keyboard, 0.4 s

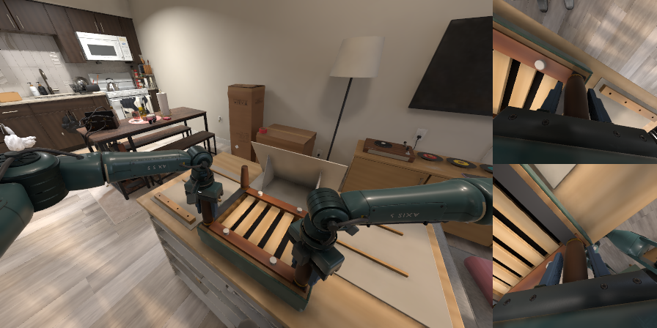R 144 436 214, -1 100 -1, 47 0 -89, 46. L -134 433 401, -1 100 -1, -95 -1 31, 46. Base. Camera 585, 0 52 86, 100 0 0

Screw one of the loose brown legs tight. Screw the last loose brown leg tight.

R> q44 L> f1 s1 q46
